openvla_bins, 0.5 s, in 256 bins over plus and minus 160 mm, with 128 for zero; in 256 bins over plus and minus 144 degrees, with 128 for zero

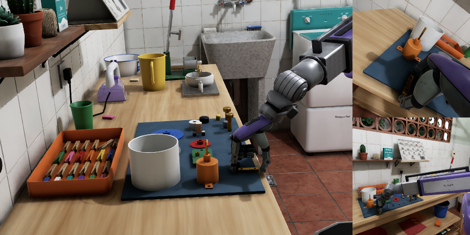R 182 127 1137, 3 99 15, -100 3 3, 37, tips 15 9 122, 15 85 123, 6 36 87, -9 31 78, -18 32 70. Base. Camera 513, -6 -95 -32

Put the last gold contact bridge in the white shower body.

128 129 128 128 128 128 82 128 133 128 128 124 128 128 128 128 128 128 128 128 128 128 128 128 128
